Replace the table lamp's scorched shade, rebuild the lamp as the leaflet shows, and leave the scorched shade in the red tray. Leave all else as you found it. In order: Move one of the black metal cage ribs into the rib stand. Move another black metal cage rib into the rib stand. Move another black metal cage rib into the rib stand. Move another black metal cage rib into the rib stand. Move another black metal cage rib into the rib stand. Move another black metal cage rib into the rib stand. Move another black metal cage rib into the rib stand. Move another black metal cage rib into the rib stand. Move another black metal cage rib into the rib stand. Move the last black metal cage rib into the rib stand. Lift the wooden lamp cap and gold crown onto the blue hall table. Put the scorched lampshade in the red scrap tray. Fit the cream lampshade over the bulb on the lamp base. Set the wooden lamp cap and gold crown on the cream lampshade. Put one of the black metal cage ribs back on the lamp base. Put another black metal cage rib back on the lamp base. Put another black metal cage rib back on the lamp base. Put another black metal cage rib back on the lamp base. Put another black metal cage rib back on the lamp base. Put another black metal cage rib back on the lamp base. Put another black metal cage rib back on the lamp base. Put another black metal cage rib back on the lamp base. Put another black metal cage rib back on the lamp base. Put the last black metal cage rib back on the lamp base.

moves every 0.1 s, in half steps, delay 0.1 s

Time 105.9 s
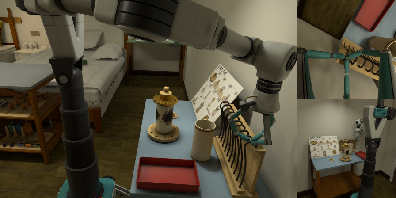C525 R585607387499600505507495600019t500483667i513508667m487508667e502507354

Rt500499501
Rt500501500
R493488507
R485472519
R469456547m499500500
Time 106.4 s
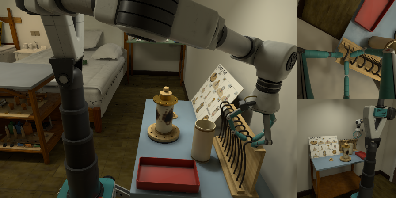C525 R585606387499600505507495600023t500482668i515509667m485509667e502506354

R444448584e488468484
R421446618497500500500t500498500i502501500m498501500
R407448640
R399452649t500497500i503502500m498502500
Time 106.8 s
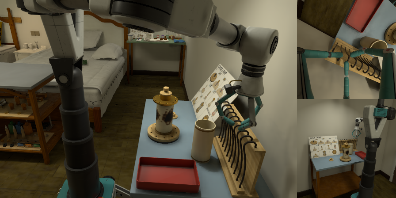C525 R574597403500600503507497600026t500480668i517510667m483510667e500501351

R396456651499500501500e515478516
R395456653499500501500t500497500i502501500m498501500e521474527
R395458653m498501500
R395460653497498500500t500497500i502501500m497501500
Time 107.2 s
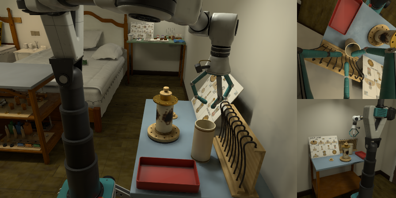C525 R557591428500600502507498600032t500477668i519511668m481511668e503497355

R395462653m498501500
R394466654t500498500i503502500m498501500e547482577
R392470653499500501500i502501500
R395482647499500501500t500499500i502501500m498501500
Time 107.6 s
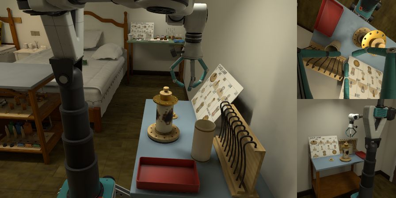C525 R540585452501600501506499600038t500475668i522513668m478512668e511494368

R401500637499500501500m499501500
R420522611
R446538572
R472542537
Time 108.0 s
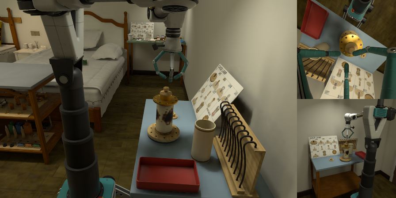C525 R527586471501600499506500600040t500474668i523513668m477513668e517494381

R488536513
R496522504
hold
R499504501
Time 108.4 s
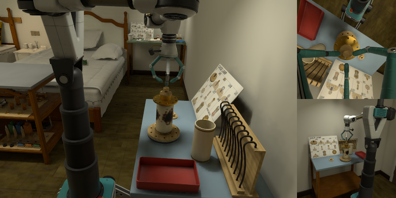C525 R525592473500600500506500600040t500474668i523513668m477513668e518499385

hold
hold
hold
R497516503
R497532503t500501500i499500500
